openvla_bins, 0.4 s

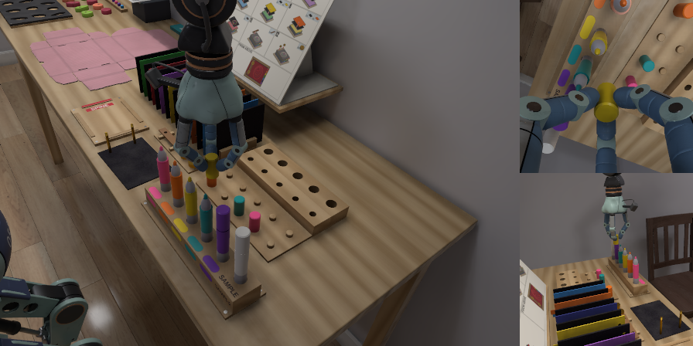R -74 -21 607, -6 76 65, 80 -35 48, 15, tips 0 -15 146, 14 8 146, -14 8 146. Base. Camera 559, 6 -76 -64

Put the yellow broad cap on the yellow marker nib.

104 127 132 128 128 128 1 128 126 129 131 130 130 126 129 130 128 128 128
